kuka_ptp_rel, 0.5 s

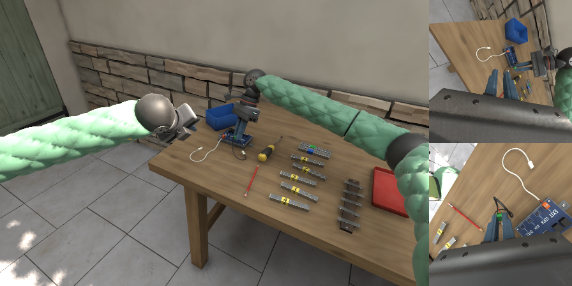R joints 66 53 -61 87 99 -96 -61, 822 -378 89, -18 36 -92, 98 7 -16, 10. L joints 81 23 -81 113 -135 65 -78, 752 -178 197, 58 -50 -64, -9 -82 57, 13. Torso joints 519. Camera 146 -34 576, 77 -29 -57, -35 -94 0

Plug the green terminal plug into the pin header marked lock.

R: PTP_REL {A1 2.79, A2 -3.64, A3 -3.44, A4 -2.96, A5 -10.62, A6 -1.63, A7 -17.35}
R: GRIP(0.0)
L: PTP_REL {A1 0.01, A2 0.07, A3 0.01, A4 0.04, A5 0.02, A6 0.00, A7 -0.02}
